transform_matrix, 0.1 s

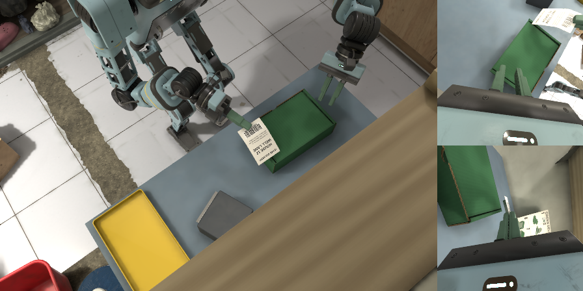R 529 -134 922, 94 23 -23, 25 -4 97, 0. L 626 84 938, 18 -58 -79, -95 -30 1, 21. Base. Camera 891 -486 1914, -34 23 -91, 66 75 -6
right matrix: -0.214 0.248 0.945 0.529 0.972 -0.040 0.231 -0.134 0.095 0.968 -0.233 0.922; gripper: 0.000
left matrix: 0.242 -0.954 0.178 0.626 -0.754 -0.300 -0.584 0.084 0.611 0.007 -0.792 0.938; gripper: 0.021
base: 0.000 0.000 0.000

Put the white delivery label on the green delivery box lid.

right matrix: -0.209 0.251 0.945 0.533 0.974 -0.031 0.224 -0.077 0.085 0.967 -0.238 0.916
left matrix: 0.242 -0.954 0.178 0.626 -0.754 -0.300 -0.584 0.084 0.611 0.007 -0.792 0.937
